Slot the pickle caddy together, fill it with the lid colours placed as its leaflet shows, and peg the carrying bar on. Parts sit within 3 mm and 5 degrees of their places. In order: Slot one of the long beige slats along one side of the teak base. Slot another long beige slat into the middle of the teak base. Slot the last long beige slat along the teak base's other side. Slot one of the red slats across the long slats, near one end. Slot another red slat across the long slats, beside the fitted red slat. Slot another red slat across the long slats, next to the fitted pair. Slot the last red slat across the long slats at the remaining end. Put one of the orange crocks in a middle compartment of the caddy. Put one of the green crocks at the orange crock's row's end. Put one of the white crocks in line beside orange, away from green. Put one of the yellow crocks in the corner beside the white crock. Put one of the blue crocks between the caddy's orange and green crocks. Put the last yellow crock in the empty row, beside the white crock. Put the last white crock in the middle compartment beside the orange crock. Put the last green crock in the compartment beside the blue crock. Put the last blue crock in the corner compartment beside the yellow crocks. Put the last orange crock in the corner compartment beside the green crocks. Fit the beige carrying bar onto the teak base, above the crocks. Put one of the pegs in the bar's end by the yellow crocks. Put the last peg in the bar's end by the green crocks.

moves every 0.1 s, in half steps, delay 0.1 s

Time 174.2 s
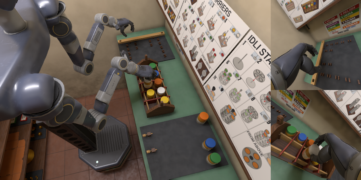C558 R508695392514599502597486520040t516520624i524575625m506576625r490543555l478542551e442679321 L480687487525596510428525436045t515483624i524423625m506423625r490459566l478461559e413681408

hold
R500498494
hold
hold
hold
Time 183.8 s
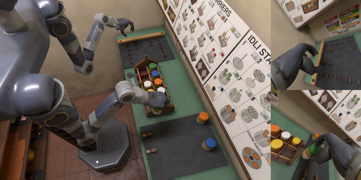C558 R517679342514599502598486516040t516520624i524575625m506575625r490543556l478542551e433682306 L480687487525596510428526436045t515483624i524423625m506423625r490459566l478461559e413682408

R466494599
R476498601502496500500
R482500603
R484502603
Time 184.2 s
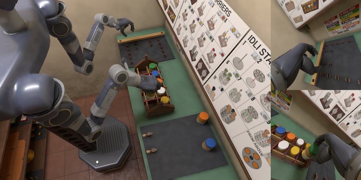C558 R511678365514599502597486517040t516520624i524575625m506575625r490543556l478542551e438681311 L480687487525596510428525436045t515483624i524423625m506423625r490459566l478461559e414682408

R486502604500498500500
R486502602500496500500
R486502602
R486506600502498500500
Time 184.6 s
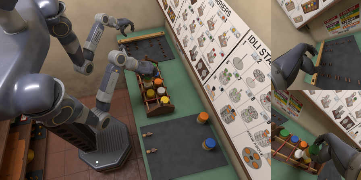C558 R508679388514599502597486519040t516520624i524575625m506575625r490543556l478542551e447678322 L480687487525596510428525436045t515483624i524423625m506423625r490459566l478461559e413682408

R486514594502498500500
R489536572
R492554546
R495558520502498500500
